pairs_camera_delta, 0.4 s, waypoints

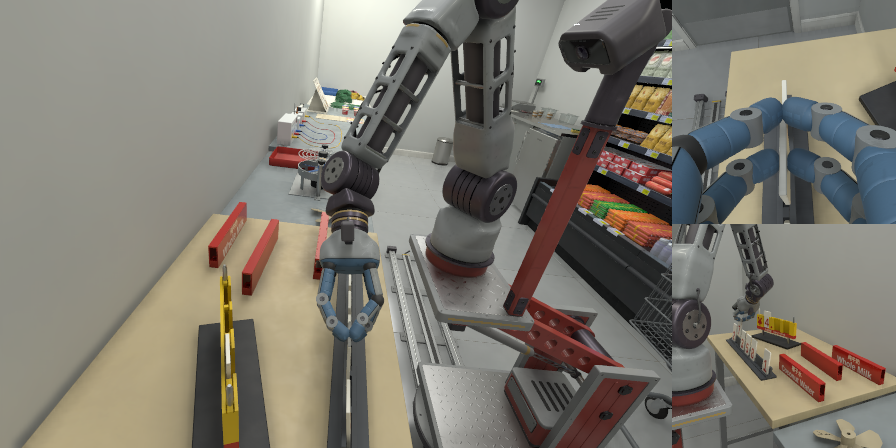R 19 152 484, -2 92 -40, -100 0 5, 0, tips 18 -7 146, 18 6 146, -18 9 145, -18 -10 146. Camera 499, 12 -88 -45

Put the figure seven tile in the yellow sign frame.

position x=-39 y=-63 z=-27 rotation rx=-0.7 ry=-6.8 rz=-0.6 thumb thumb_x=+0 thumb_y=+2 thumb_z=-1 index index_x=+0 index_y=-3 index_z=-1 middle middle_x=+0 middle_y=-3 middle_z=-1 ring ring_x=+0 ring_y=+3 ring_z=-1
